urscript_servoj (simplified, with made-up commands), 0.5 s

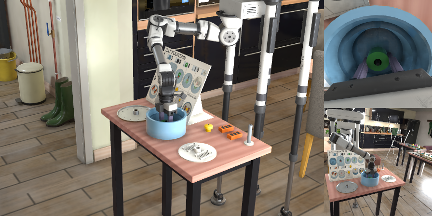R joints 24 100 -114 106 -87 64 -110, 677 201 832, 1 0 -100, -17 99 0, 53. Torso joints 681. Base. Camera 1495 1881 1763, -39 -82 -41, -91 42 1
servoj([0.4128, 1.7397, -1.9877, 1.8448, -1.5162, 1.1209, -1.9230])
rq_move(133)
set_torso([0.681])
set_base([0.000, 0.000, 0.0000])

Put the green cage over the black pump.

servoj([0.4123, 1.7383, -1.9891, 1.8440, -1.5174, 1.1199, -1.9232])
rq_move(93)
